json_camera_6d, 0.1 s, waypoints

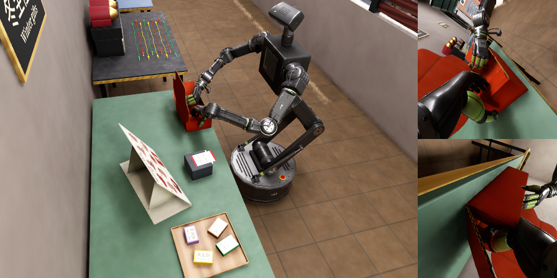R -157 -229 1921, -91 40 10, 27 77 -58, 0, tips 16 39 124, 21 52 126, 4 50 124, -12 48 121, -28 49 110. L -60 -111 1765, -33 61 72, 26 79 -56, 61, tips 15 -9 124, 21 -87 125, 4 -84 125, -12 -84 122, -28 -86 109. Base. Camera 1198, 3 -73 -68
{"right": {"position": [-0.157, -0.229, 1.921], "rotation": [0.307, 0.504, 0.807, 0.272, 0.766, -0.582], "gripper": 0.000, "thumb": [0.016, 0.039, 0.124], "index": [0.021, 0.052, 0.126], "middle": [0.004, 0.050, 0.124], "ring": [-0.012, 0.048, 0.121], "little": [-0.028, 0.049, 0.110]}, "left": {"position": [-0.060, -0.111, 1.765], "rotation": [0.908, -0.003, 0.418, 0.259, 0.789, -0.557], "gripper": 0.061, "thumb": [0.015, -0.009, 0.124], "index": [0.021, -0.087, 0.125], "middle": [0.004, -0.084, 0.125], "ring": [-0.012, -0.084, 0.122], "little": [-0.028, -0.086, 0.109]}, "base": [0.000, 0.000, 0.000]}

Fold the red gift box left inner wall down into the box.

{"right": {"position": [-0.157, -0.224, 1.926], "rotation": [0.305, 0.496, 0.813, 0.264, 0.777, -0.572], "gripper": 0.000, "thumb": [0.019, 0.073, 0.106], "index": [0.018, 0.024, 0.110], "middle": [0.005, 0.047, 0.121], "ring": [-0.011, 0.046, 0.120], "little": [-0.028, 0.049, 0.110]}, "left": {"position": [-0.063, -0.108, 1.770], "rotation": [0.911, -0.013, 0.411, 0.279, 0.754, -0.594], "gripper": 0.051, "thumb": [0.015, -0.017, 0.124], "index": [0.021, -0.082, 0.125], "middle": [0.004, -0.082, 0.125], "ring": [-0.012, -0.080, 0.122], "little": [-0.028, -0.082, 0.109]}, "base": [0.000, 0.000, 0.001]}
